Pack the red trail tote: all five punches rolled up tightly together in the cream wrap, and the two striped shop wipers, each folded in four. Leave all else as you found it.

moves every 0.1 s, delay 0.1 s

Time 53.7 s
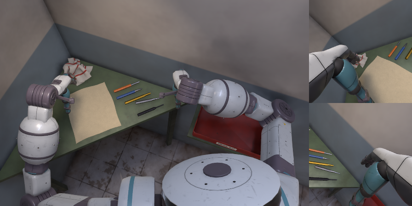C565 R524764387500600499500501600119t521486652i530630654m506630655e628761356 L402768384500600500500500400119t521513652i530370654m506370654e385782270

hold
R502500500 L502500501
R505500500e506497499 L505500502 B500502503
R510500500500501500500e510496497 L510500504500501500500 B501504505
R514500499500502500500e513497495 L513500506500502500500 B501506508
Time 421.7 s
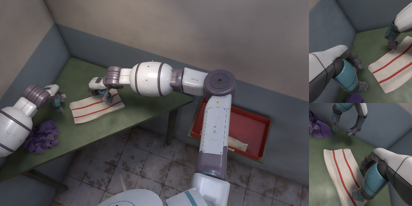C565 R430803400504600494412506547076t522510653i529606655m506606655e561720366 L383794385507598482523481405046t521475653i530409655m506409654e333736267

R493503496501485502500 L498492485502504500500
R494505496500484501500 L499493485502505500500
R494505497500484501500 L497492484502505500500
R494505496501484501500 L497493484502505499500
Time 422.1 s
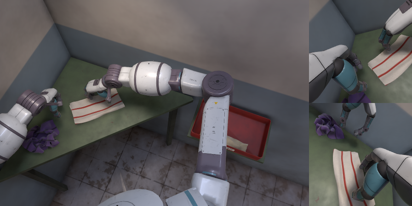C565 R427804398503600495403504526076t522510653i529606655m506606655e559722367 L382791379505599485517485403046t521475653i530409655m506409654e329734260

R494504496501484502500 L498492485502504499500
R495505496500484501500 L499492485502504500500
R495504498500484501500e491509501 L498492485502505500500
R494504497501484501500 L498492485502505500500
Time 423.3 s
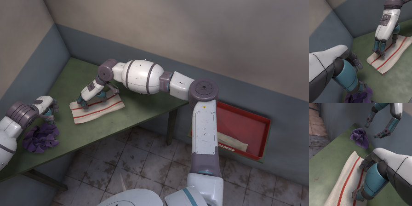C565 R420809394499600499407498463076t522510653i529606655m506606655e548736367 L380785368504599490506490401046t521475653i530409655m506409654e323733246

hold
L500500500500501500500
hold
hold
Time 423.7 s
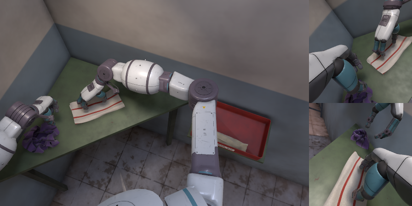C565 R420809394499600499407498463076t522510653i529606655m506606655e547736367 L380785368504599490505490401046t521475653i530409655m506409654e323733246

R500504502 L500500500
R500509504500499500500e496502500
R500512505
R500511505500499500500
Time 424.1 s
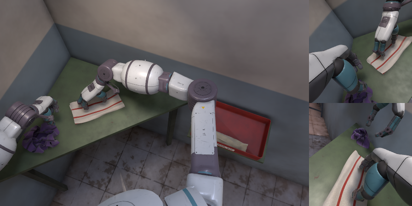C565 R420812396499600499407498462076t522510653i529606655m506606655e546737367 L380785368504599490505490401046t521475653i530409655m506409654e323733246

R500509502
R500508501
R500507500
R500507500
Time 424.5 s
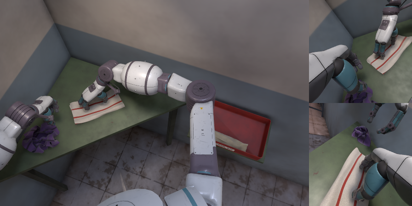C565 R420815396499600499408498462076t522510653i529606655m506606655e545739366 L380785368504599490505490401046t521475653i530409655m506409654e322733246

Rt500501500
Rt500502500i500499500m500498500
R502505500t500501500i500501500m500499500
R503505501t500511500i500495500m500497500
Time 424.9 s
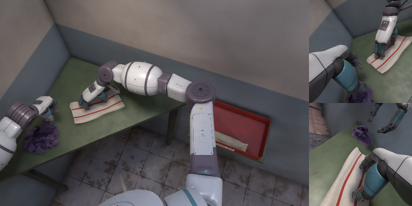C565 R420815396499600500408499462076t521509653i529606655m506605654e545739366 L381785367504599490505490401046t521475653i530409655m506409654e323733246

R504505501t501521499i500488499m500493499
R504505501t502529496i500482498m500490498
R503505501t502527496i500483498m500488499
R502504501t502518496i500487498m500488499
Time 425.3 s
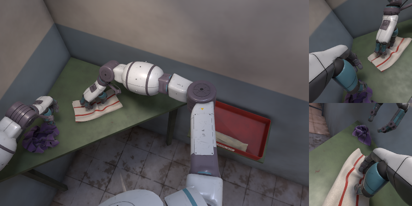C565 R422815397499600500408499462040t522533651i529591653m506597653e546739366 L381785367504599490505490401046t521475653i530409655m506409654e323733246

R503503501t500505499i500493499m500491500
R504503501t499498501i500498500
R504502501t499493502i500502501m500500501
R504502501t499489503i500505502m500502502
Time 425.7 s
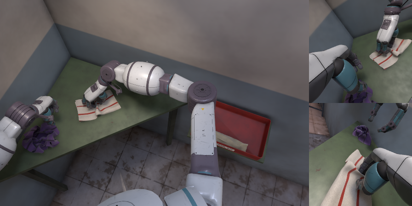C565 R422816397498600499408498462022t523542650i529582652m506586653e547740366 L380785367504599490505490401046t521475653i530409655m506409654e322733246

R504503502t499486503i501507502m500503502
R504503502t499490502i501503501m500500501
R505504502t499493502
R505504501t500498501
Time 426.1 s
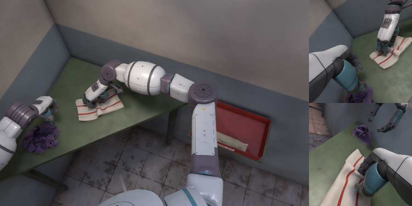C565 R424815398498600499408498462036t521531652i530587654m506588654e548740366 L380785367504599490505490401046t521475653i530409655m506409654e323733246

R505505502t500501501i500497500m500496500
R504505502t501508499i499495499m500497499
R504505502t502517496i499489497m500494498
R504505501t503524493i500484496m500492498
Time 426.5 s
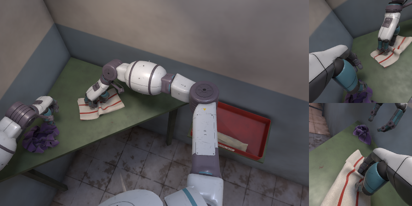C565 R425815398499600500408499462027t521536652i530583654m506585654e549739366 L381785367504599490505490401046t521475653i530409655m506409654e322733246

R504504501t502519494e502498500
R504502501t501512496i500492498m500494499
R504502501t501510497i499492498m500495499
R503502501t501510497i499491498m500495499
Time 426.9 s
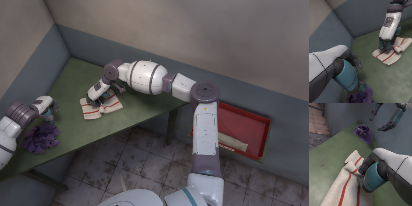C565 R426816399498600499408498462004t523551648i530573652m506577652e550739366 L380785368504599490505490401046t521475653i530409655m506409654e323732246

R503502501t501511496i500490497m500495499
R504502501t501512496i500489497m500495500
R504502501t501513495m500495499
R504503501i500488496
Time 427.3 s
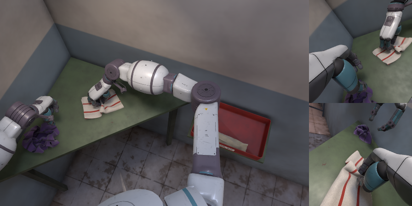C565 R428816399498600499408498462002t523551649i530573653m506574652e550739366 L380785368504599490505490401046t521475653i530409655m506409654e323732246

R504503501t501515495i500487496m500495499
R504503502
Rm500494499
Rt502516494i500486495m501494498
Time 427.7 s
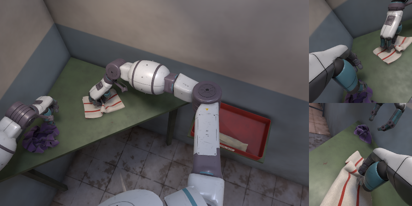C565 R429816400498600499408498462001t523551650i530573653m506573653e551739365 L380785367504599490505490401046t521475653i530409655m506409654e323732246

hold
Rt502517493m500494497
Ri499486495
Rm500494498
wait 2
R501499500i499485495m500494498
R501494499
R501487499t501518493
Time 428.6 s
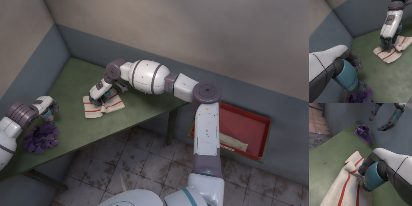C565 R429815400498600499408498462001t523551650i530572653m506572653e551739365 L380785367504599490505490401046t521475653i530409655m506409654e323732246

R500481498m501494498
R500478497t502519493
R499479497i500484494m500493497e503486502
R500480496500501500500m500493497
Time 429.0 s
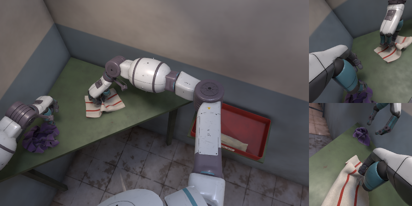C565 R429809399498600499408498462001t523551651i529572654m506572653e553736366 L381785368504599490505490401046t521475653i530409655m506409654e323732246

R502480494t502519492
R503481492500502499500
R503480493
R502480493500502500500
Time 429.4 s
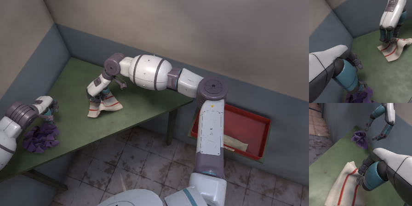C565 R430799396499600500407499464001t523551651i530572654m506571653e557730366 L380785368504599490505490401046t521475653i530409655m506409654e323732246

R502480493500502500500
R503481492499502500500e508487500
R503480492499502500500
R502480493500502500500
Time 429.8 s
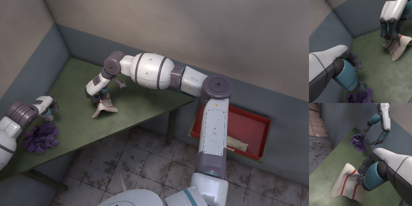C565 R431792394499600500406499466001t523551651i530572654m506571653e559726366 L380785368504599490505490401046t521475653i530409655m506409654e323732246

R502481493500502499500
R502480493500502500500
R503481493500502500500
R503485494
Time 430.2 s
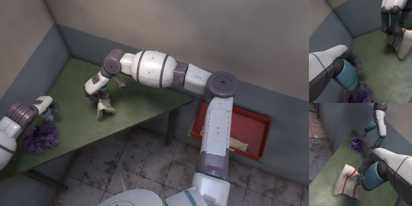C565 R432784391500600500405500469001t523551651i530572654m506571653e562722366 L380785368504599490505490401046t521475653i530409655m506409654e323732246

R501489496499501500500
R500494497
R500498499e500495500
hold
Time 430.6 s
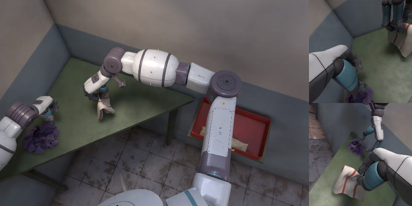C565 R433779388500600499404500470001t523551651i530572654m506571653e564719366 L380785368504599490505490401046t521475653i530409655m506409654e323732246

hold
hold
hold
R500500500501500500500
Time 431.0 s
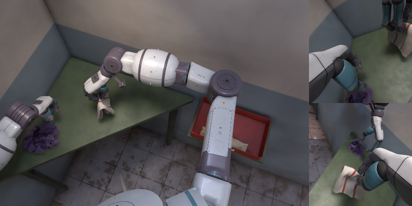C565 R433779389500600499404500470001t523551651i530572654m506571653e564719366 L380785368504599490505490401046t521475653i530409655m506409654e323732246

hold
hold
hold
hold
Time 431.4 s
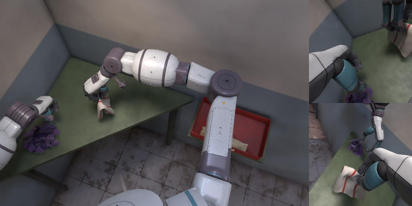C565 R433779388500600500404500470001t523551651i530572654m506571653e564718365 L380785368504599490505490401046t521475653i530409655m506409654e323732246

hold
hold
hold
hold
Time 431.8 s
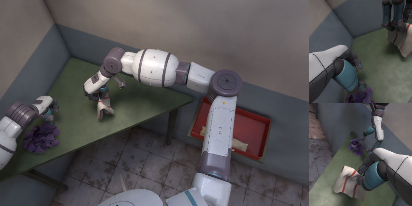C565 R433779389500600500404500470001t523551651i530572654m506571653e564718365 L380785368504599490505490401046t521475653i530409655m506409654e323732246

hold
hold
hold
hold
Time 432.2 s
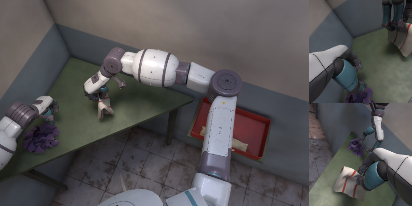C565 R433779389500600500404500470001t523551651i530572654m506571653e564718365 L380785368504599490505490401046t521475653i530409655m506409654e323732246

hold
hold
hold
hold
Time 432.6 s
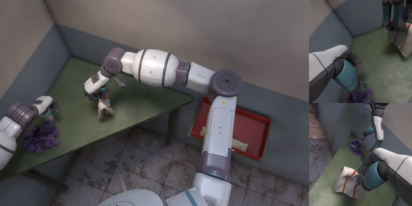C565 R433779389500600500404500470001t523551651i530572654m506571653e564718365 L380785368504599490505490401046t521475653i530409655m506409654e323732246

hold
hold
hold
hold
hold
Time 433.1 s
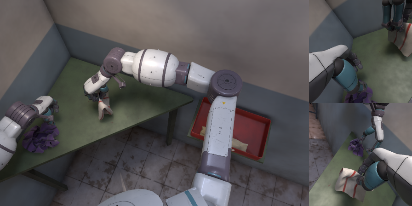C565 R433779389500600500404500470001t523551651i530572654m506571653e564718365 L380785368504599490505490401046t521475653i530409655m506409654e323732246

hold
hold
hold
hold
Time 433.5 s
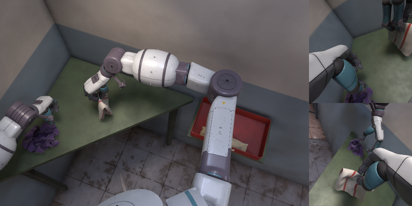C565 R433779389500600500404500470000t523551651i530572654m506571653e564718365 L380785368504599490505490401046t521475653i530409655m506409654e323732246

hold
hold
hold
hold
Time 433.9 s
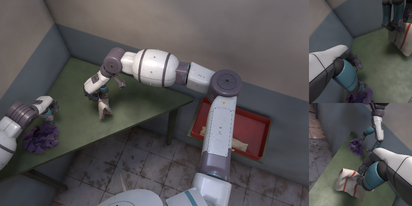C565 R433779389500600500404500470000t523551651i530572654m506571653e564718365 L380785368504599490505490401046t521475653i530409655m506409654e323732246

hold
hold
hold
hold
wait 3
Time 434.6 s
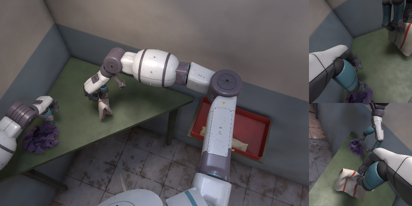C565 R433779389500600500404500470000t523551651i530572654m506571653e564718365 L380785368504599490505490401046t521475653i530409655m506409654e323732246

hold
hold
hold
hold
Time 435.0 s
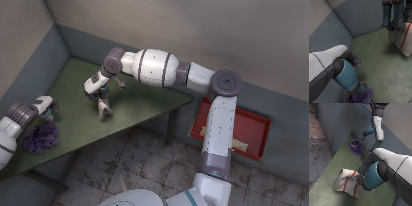C565 R433779389500600500404500470000t523551651i530572654m506571653e564718365 L380785368504599490505490401046t521475653i530409655m506409654e323732246

hold
hold
hold
hold
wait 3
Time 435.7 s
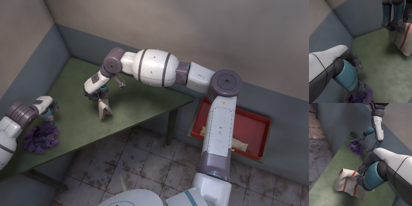C565 R433779389500600500404500470000t523551651i530572654m506571653e564718365 L380785368504599490505490401046t521475653i530409655m506409654e323732246

hold
hold
hold
hold
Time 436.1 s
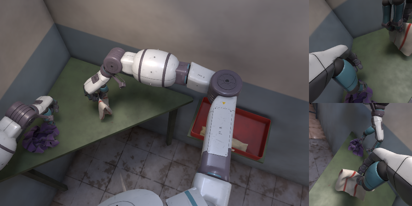C565 R433779389500600500404500470000t523551651i530572654m506571653e564718365 L380785368504599490505490401046t521475653i530409655m506409654e323732246

hold
hold
hold
hold
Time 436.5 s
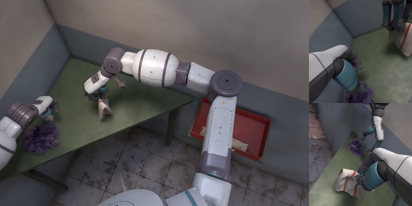C565 R433779389500600500404500470000t523551651i530572654m506571653e564718365 L380785368504599490505490401046t521475653i530409655m506409654e323732246

hold
hold
hold
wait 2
R508498498500502500500
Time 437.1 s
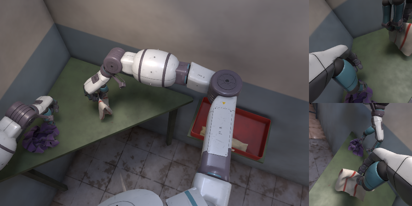C565 R433779389500600500404500470000t523551651i530572654m506571653e564718365 L380785368504599490505490401046t521475653i530409655m506409654e323732246

R518497495500504499500
R531495492501507499500
R539494489502508499500
R544493488502509499500e546489482
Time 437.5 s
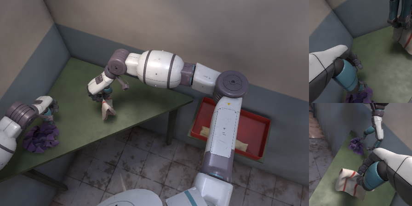C565 R441778386501600501403501477000t523551651i530572654m506571653e576716362 L380785368504599490505490401046t521475653i530409655m506409654e323732246

R543493487501509499500e545489480
R542494488501509499500e544491478
R542493488501509499500
R543494488501510499500
